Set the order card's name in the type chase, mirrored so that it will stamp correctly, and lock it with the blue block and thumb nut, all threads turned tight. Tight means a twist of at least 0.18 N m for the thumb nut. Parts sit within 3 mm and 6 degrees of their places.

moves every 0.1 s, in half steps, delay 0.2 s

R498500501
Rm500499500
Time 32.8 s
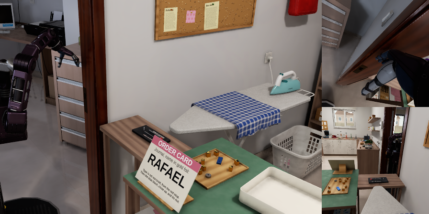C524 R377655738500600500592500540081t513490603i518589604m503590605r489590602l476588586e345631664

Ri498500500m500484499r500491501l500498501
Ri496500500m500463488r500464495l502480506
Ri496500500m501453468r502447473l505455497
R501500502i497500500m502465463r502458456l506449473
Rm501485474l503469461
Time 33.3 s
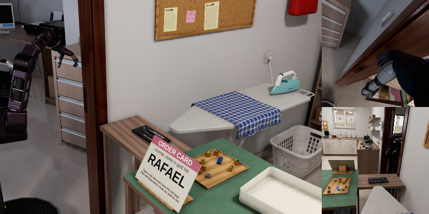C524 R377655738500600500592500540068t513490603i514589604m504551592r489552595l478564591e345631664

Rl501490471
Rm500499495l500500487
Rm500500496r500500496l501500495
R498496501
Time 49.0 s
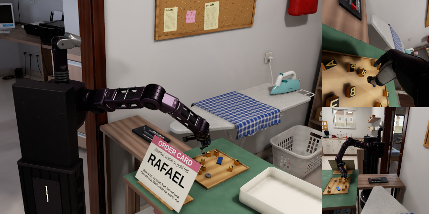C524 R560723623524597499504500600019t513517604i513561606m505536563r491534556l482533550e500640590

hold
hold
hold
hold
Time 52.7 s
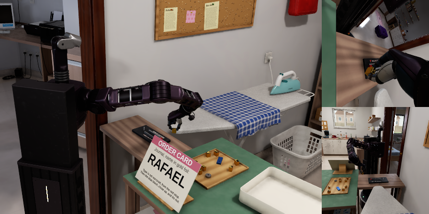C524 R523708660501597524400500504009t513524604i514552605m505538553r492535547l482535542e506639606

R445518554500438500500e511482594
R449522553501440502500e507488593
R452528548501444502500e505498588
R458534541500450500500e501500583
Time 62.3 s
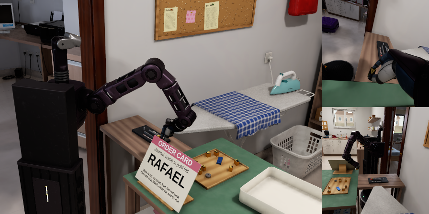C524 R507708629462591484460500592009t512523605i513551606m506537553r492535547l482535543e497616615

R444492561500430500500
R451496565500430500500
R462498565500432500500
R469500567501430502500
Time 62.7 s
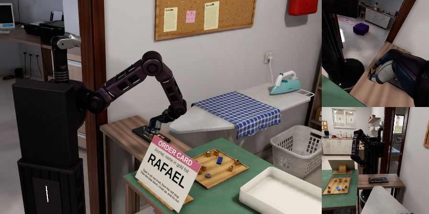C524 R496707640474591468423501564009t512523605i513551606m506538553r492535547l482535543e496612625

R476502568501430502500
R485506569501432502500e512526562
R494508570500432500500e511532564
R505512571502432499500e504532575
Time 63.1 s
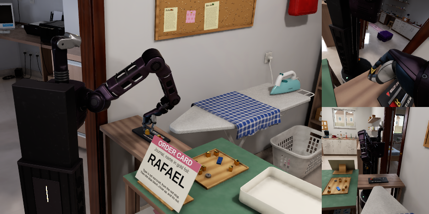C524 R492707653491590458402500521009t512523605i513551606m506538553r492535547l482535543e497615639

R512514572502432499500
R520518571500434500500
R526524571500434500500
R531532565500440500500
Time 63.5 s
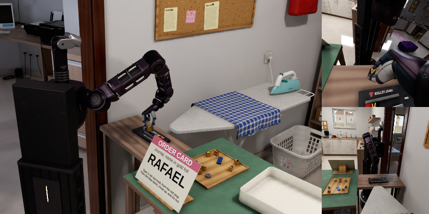C524 R495710667510591459403500475009t512523605i513551606m506538553r492535547l482535543e497621655

R532536558502448499500
R527540543502460499500
R519540527502474499500
R509532512502486499500
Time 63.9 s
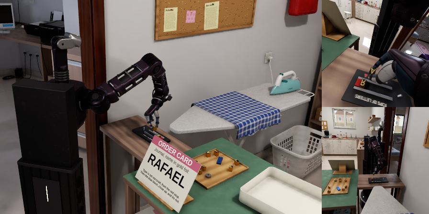C524 R502717679524591465418499442009t512523605i513551606m506538553r492535547l482535543e493630670

R503516503
hold
hold
hold
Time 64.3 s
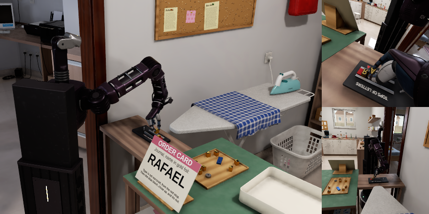C524 R503722681526591467422500437009t512523605i513551606m506538553r492535547l482535543e493633673

hold
hold
R497498497t503515495i502486495m500500499r500501500
hold
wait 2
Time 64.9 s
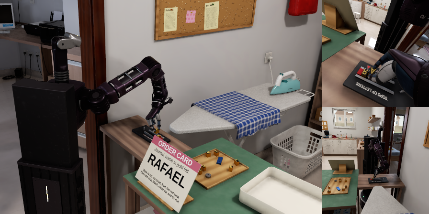C524 R503722681526591467422500437009t513523604i513551606m506538553r492536547l482535543e493633672

R497506497498498501500
R494516496499498503500
R495522498
R496522500
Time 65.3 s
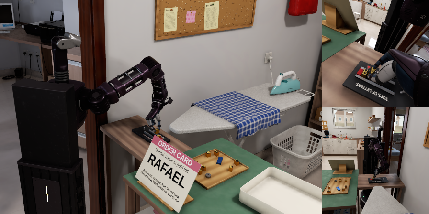C524 R503723680526591467423499437009t514523604i513551606m506538552r492536547l482535543e493634673

R497520499
R497518499
R497514499
R499510498
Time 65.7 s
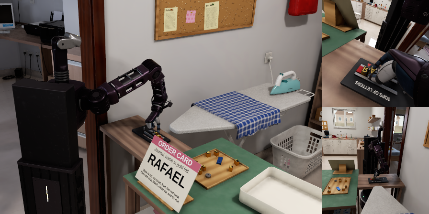C524 R502728680525591467423498437009t514523604i513551606m506538552r492536547l482535543e494637674

R500506496t500515496
R504504492
hold
hold
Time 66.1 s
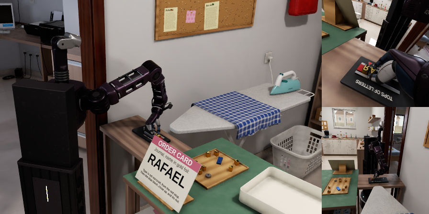C524 R503729680525591467423498437009t513523604i513551606m506538552r492536547l482535543e494639674

hold
R497498499
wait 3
R497500499t501513497i502488496
Rt501505499i501495499
Rt500499500i500501500
Rt500497500i500503500
Rt500496500i500505500
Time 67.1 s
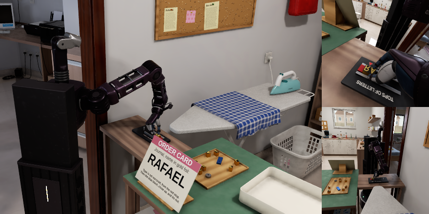C524 R503729679525591467423498437010t513522605i513552606m506538552r492536547l482535543e494639674

Rt500494500i500508500m500499504r500498502l500500502
Ri499506500m500499503r500498503l500499503
Rt499498500i499503499m500500505r500498504l500498505
R500498500i500502499m500500505r500499505
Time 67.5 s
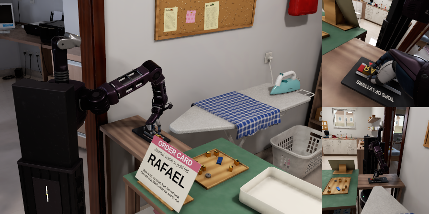C524 R503729679525591467423498437019t513517605i513560606m506537555r492534549l482534544e494639674

R499482498m500500505l500500502
R499460496m499500504r500501503l501500501
R513440484505512492500r500500502l501500501
R533430469511528483500
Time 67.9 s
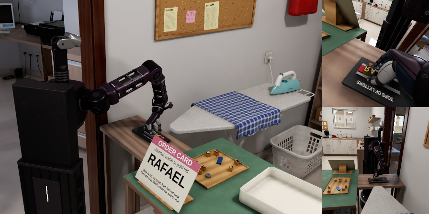C524 R503726679525591467423498437020t512517605i513561605m505537561r492534554l482533548e494636673

R554438450518544474500m500500501l500500502
R566452442522552468500l500500501
R573468437524556468500
R573476437525556469500
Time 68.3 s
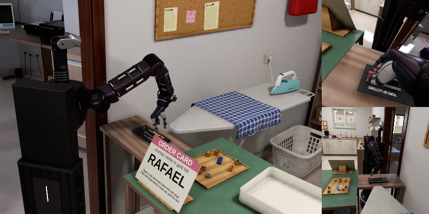C524 R513715671531590470410517459020t512517605i513562605m505537562r492533555l482533550e498624657

R573484437527558469500
R575486438529558470500
R575490438530556472500
R575492438531556474500
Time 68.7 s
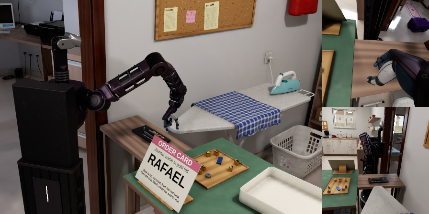C524 R528711659538588473408540501020t512517605i513562605m505537562r492533555l482533550e500619638

R574494436531556474500
R576496435531558476500
R576498435532558477500
R577500437533558479500
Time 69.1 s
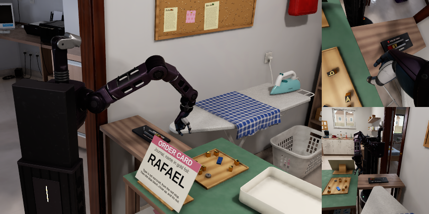C524 R544710647543587476425549544020t512517605i513562605m505537562r492533555l482533550e500619622

R577502437533558479500
R577504437534558481500
R577508437534560481500
R577512437534560483500
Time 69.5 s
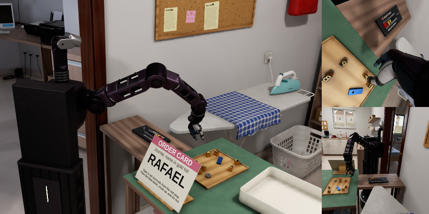C524 R559711635545587479456542579020t512517605i513562605m505537562r492533555l482533550e501624608

R577514437533560486500
R577518437533560486500
R578524439534560488500
R574530441532556488500
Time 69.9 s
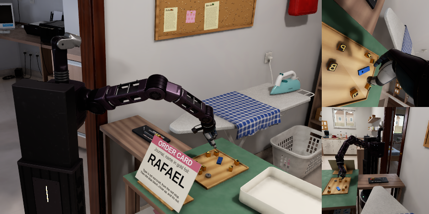C524 R575714622545587480496524597020t512517605i513562605m505537562r492533555l482533550e502635599

R566538448527550492500
R555544458521544494500
R535546474515530494500
R519544489507516495500
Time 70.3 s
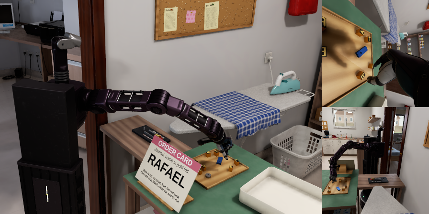C524 R588721611542589482532504595020t512517605i513562605m505537562r492533555l482533550e506649597

R506530498
hold
hold
hold
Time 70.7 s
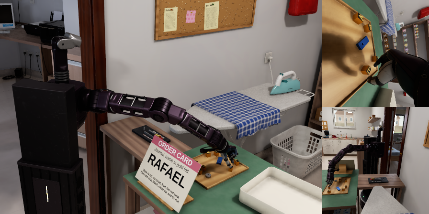C524 R592728609543589482538500592020t512517605i513562605m505537562r492533555l482533550e507656598

hold
hold
R496498506
hold
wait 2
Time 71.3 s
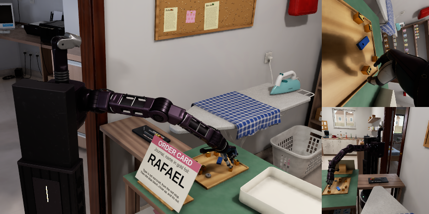C524 R591728610543589482538500592020t512517605i513562605m505537562r492533555l482533550e507656598

R496506501
R497516503500502500500
R497518503
R497514503t500505500i500496500
R497510503
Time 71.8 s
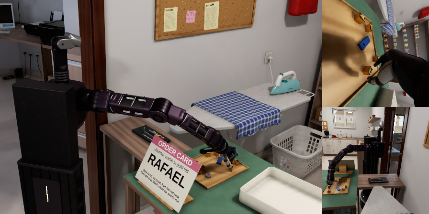C524 R591730610543589482539500592020t512517605i513562605m505537562r492533555l482533550e508658599

R497506503t500505500i500496500
Rt500505500i500496500
Rt500504500i500496500
Rt500504500i500496500
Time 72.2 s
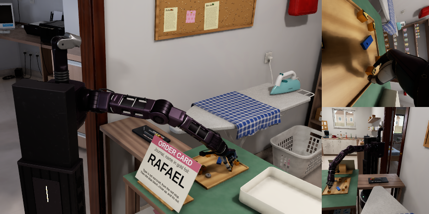C524 R591732610543589482539500592013t512522605i513558605m505537562r492533555l482533550e508659599

Rt500499500i500496500
Rt500503499i500498499
Rt501509498i501493498m500500498r500501499l500500499
Rt502514496i502489497m500500497r500500497l501500498
R496488501t501514496i501488497
R496468501i501488496m500500497l501500498
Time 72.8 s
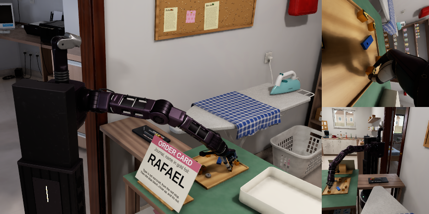C524 R591732610543589482539500592008t513525604i513555605m505537561r492534555l482533549e508659599

R488442507500494500500i502487496r500500498l500500498
R473418519500480500500m500500497r500500498l500500498
R453414534502464499500r500500498l500500498
R433428550500446500500
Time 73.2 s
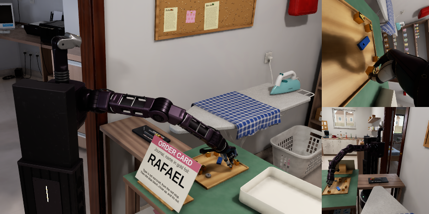C524 R590725610543589483537501593007t513526604i513554605m505537558r492533552l483533547e506651596

R419450562500434500500m500500498r500500498l500501498
R415466565501430502500
R415476565501428502500
R417482563501430502500m500501498r500501499l500501499
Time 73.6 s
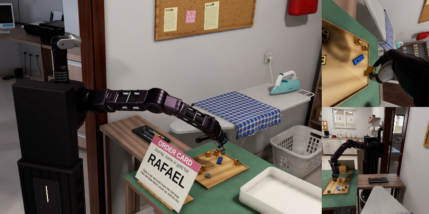C524 R577712620547588499501501600007t512526604i514554605m505537555r492533550l482533544e500641590

R415486565501428502500
R415488565501428502500
R416492567501428502500t502513496r499501499l500501499
R418494567501430502500
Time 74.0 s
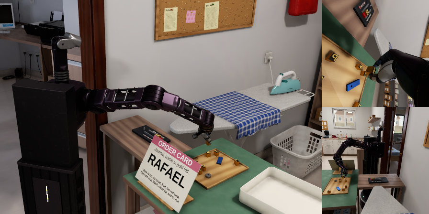C524 R561708633542588520455501589008t512526604i514554605m505538553r492534548l482535543e499638590

R416498567501428502500
R418500567501428502500
R419502568501428502500r500501499
R419504568500430500500e524524530
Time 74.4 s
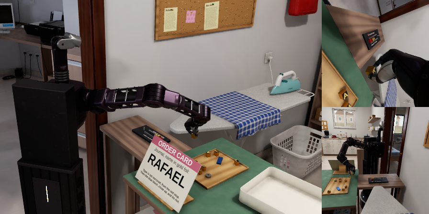C524 R545707646528589537419501559008t513526604i514554605m505538553r491535547l482535543e501638593

R419506568500430500500
R421506568500432500500
R422510567501432502500
R424512566501434502500e529538555
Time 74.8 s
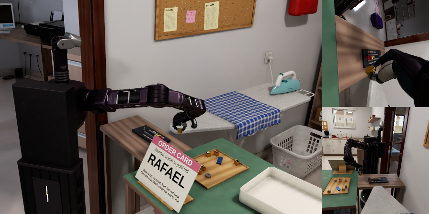C524 R529708659508589546401501515008t513526604i514554605m505538553r491536547l482535542e505642599

R431516562500438500500e527524567
R438516553500448500500e519502570
R448516545500456500500e514490572
R451518541501460502500e510494569
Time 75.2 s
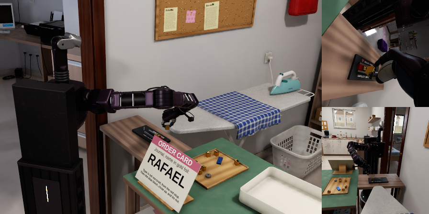C524 R515711672487589544404501471008t513526604i514554605m505538553r491536547l482535542e510646611

R455522540501462502500e509500569
R459526534503468501500e505498566
R466530530502472499500e500492564
R475532520502480499500e498490558
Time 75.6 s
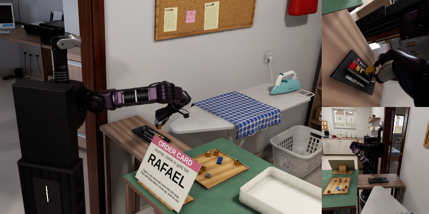C524 R505715679475589539416500447008t513526604i514554605m505538553r491536547l482535542e512645625

R483530513500488500500e496490546
Re498496524
R496504501
hold
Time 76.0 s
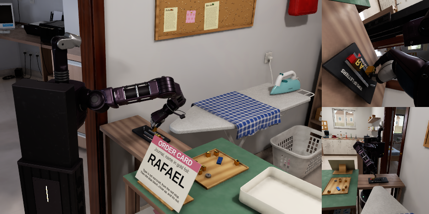C524 R501722683470588536423500437008t513526604i514554605m505538553r491536547l482535542e511643634

hold
hold
hold
R499500498
R499500496
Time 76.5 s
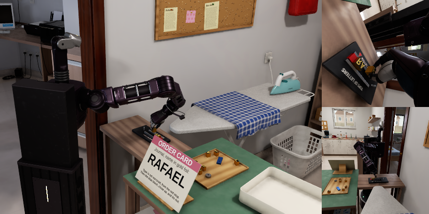C524 R501722683471588536423500437008t513526604i514554605m505538553r491536547l482535542e511643634

hold
hold
hold
R501506502499500503500
R503514503498500505500
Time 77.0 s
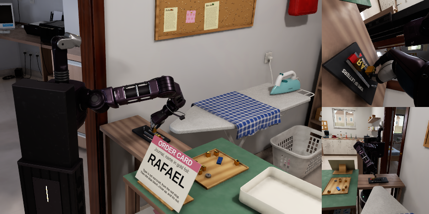C524 R501722683471588536423500437008t513526604i514554605m505538553r491536547l482535542e511644634

R503520501498500505500
R500522500
R498520501
R498516501
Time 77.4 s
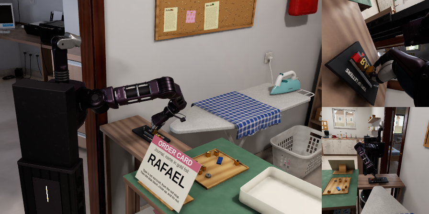C524 R502725683468588535423497437008t513526604i514554605m505538553r491536547l482535542e512646637

R498512501
R499510498
R500508496
R502504493e501502502
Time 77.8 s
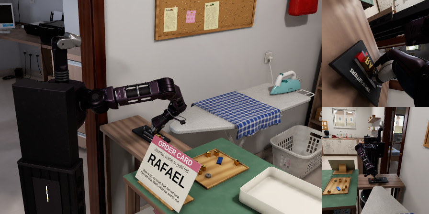C524 R502728683468588535423497437008t513526604i514554605m505538553r491536547l482535542e512647638

R502502495e499498503
Re499498503
hold
hold
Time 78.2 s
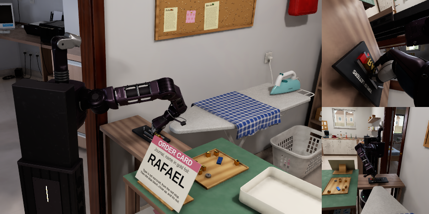C524 R502729682468588536422497437008t512526604i514554605m505538553r491536547l482535542e512647638

Rt501506498i500493498
Rt500499500i500499500
Rt500498500i500502500
Rt500496500i501504500
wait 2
Ri500502500
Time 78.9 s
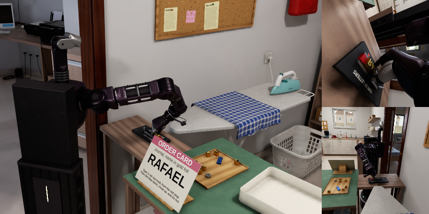C524 R502729682468588535423497437012t512523604i513557605m505538553r491536547l482535542e512647638

hold
R497488499t500499500i500503500
R497466499t500498500i500502500m500500501r500500501l500500501
R502446495497510499500i499500500m500499504r500500503l500499503e492458484
R513436489492528495500m500498506r500497504l501497503e488444473
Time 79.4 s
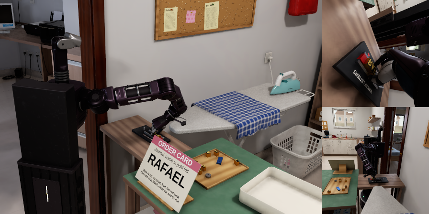C524 R502728682468588535423497437015t512521604i514560605m505538553r491536547l482535543e511646637

R525438480486546490500t501499500m500499506r500499505l500499503
R533452475484558491500m500500505r500500502l501498503
R538466471486564490500m500501503r500500502
R540476470488568492500m500500502r500500502l501499502
